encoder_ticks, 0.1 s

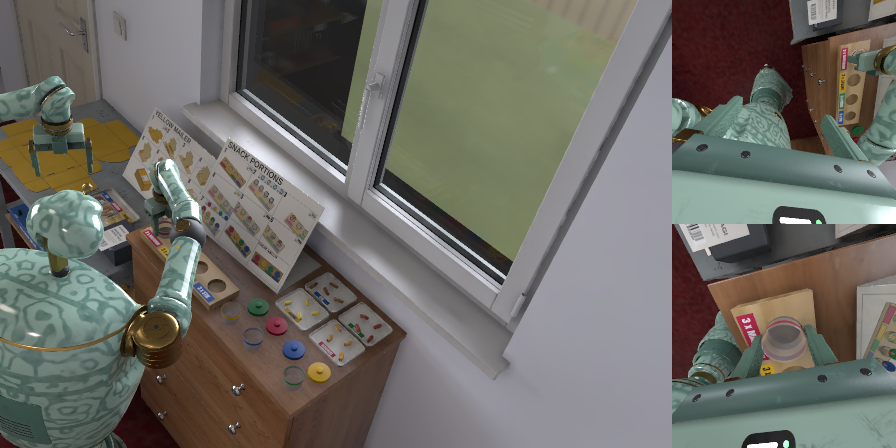R joints 105 -12 -107 37 -103 103 -47, 585 40 996, -1 0 -100, 89 -47 0, 55. L joints 159 37 -102 96 -92 140 -133, 339 175 1331, 0 0 -100, 61 -79 0, 110. Torso joints 312. Base. Camera -742 -743 2404, 74 15 -65, 32 -93 16
3246,1917,833,2473,878,3215,1511,55,3861,2463,885,3143,1000,3645,535,110,312,0,0,2048

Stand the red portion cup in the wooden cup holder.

3245,1914,832,2468,878,3215,1508,76,3861,2463,885,3143,1000,3645,534,110,312,0,0,2048
